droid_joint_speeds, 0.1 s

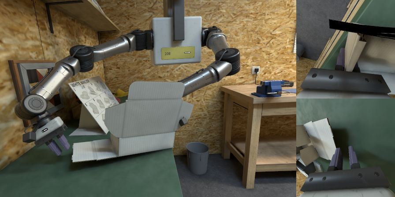R joints 69 54 -106 40 136 -67 -45, 539 -554 62, 5 44 -90, 27 -87 -41, 20. L joints 67 -9 -109 68 71 -62 103, 439 -168 21, 4 -12 -99, 30 -95 12, 9. Torso joints 475. Base. Camera 1082 -287 343, -97 8 -22, 10 99 -6

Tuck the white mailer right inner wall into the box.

[-0.20, -0.16, 0.10, -0.27, 0.06, 0.00, -0.14, 0.79, -0.01, 0.00, 0.00, -0.02, 0.00, 0.01, -0.02, 1.00, 0.000, 0.000, 0.000, 0.00]
